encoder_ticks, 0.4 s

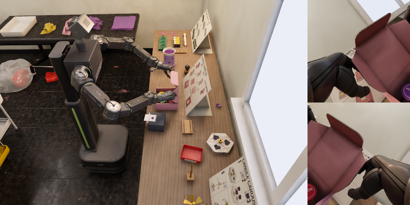R joints 70 44 -94 93 -18 -26 105, 654 -110 158, 54 31 -78, 74 26 62, 27, tips 12 12 105, 12 66 106, 5 36 62, -9 34 56, -18 33 50. L joints 54 46 -72 94 -4 -22 78, 652 133 162, 55 -31 -78, -74 25 -63, 27, tips 13 -11 104, 13 -65 106, 5 -36 62, -8 -33 56, -18 -33 50. Torso joints 742. Base. Camera 642 -1323 1316, -7 71 -70, 100 6 -4
2847,2548,974,3104,1843,1752,3244,27,12,12,105,12,66,106,5,36,62,-9,34,56,-18,33,50,2668,2568,1230,3117,2004,1793,2939,27,13,-11,104,13,-65,106,5,-36,62,-8,-33,56,-18,-33,50,742,0,0,2048

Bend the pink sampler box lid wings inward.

3166,2450,621,2968,2267,2021,3202,25,12,13,105,12,63,106,5,36,62,-9,33,56,-18,33,50,3148,2496,654,2984,2608,2020,2826,25,13,-13,104,13,-64,105,5,-36,62,-8,-33,55,-18,-33,49,742,0,0,2048
